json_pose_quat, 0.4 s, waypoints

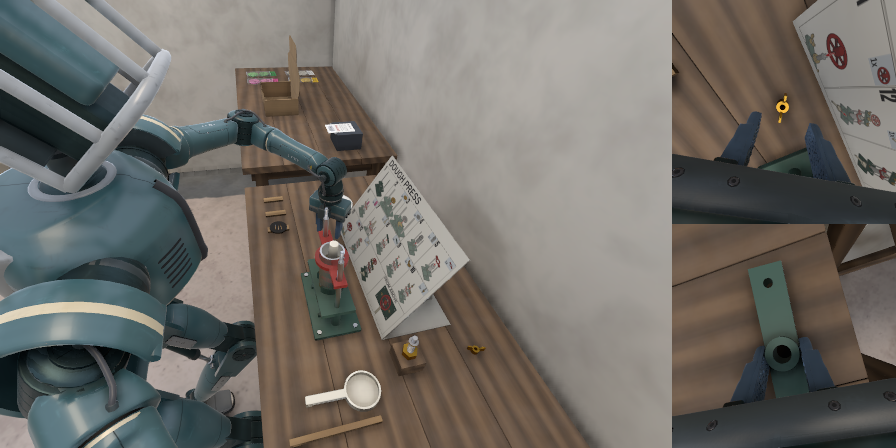R 575 -460 15, 37 -3 -93, -10 -99 -1, 34. L 467 229 79, 0 -1 -100, 75 -67 0, 50. Base. Camera 260 -451 749, 24 70 -67, 96 -27 5
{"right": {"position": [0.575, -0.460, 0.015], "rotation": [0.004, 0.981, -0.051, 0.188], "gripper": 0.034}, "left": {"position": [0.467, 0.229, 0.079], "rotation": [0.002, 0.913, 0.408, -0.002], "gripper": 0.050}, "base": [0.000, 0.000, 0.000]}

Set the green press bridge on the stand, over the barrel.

{"right": {"position": [0.568, -0.438, 0.062], "rotation": [-0.004, 0.983, -0.011, 0.183], "gripper": 0.000}}
